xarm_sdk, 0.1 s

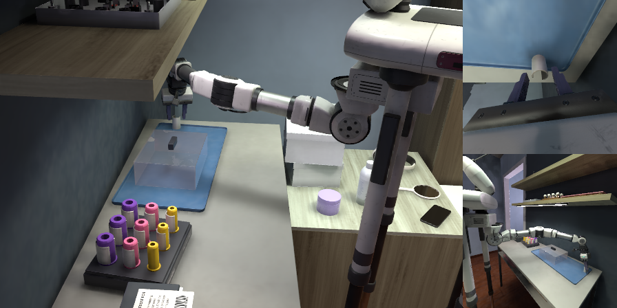R 949 -195 835, 20 -22 -95, 73 68 0, 47. Base. Camera -20 1201 1555, 41 -79 -46, -88 -47 3
arm.set_servo_cartesian([948.8, -195.4, 835.2, 180.0, 17.3, 133.2])
arm.set_gripper_position(362)
base.move(0.0, 0.0, 0.0)

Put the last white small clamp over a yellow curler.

arm.set_servo_cartesian([948.8, -195.4, 825.2, 180.0, 17.3, 133.2])
arm.set_gripper_position(177)
base.move(-0.1, 0.2, 0.0)
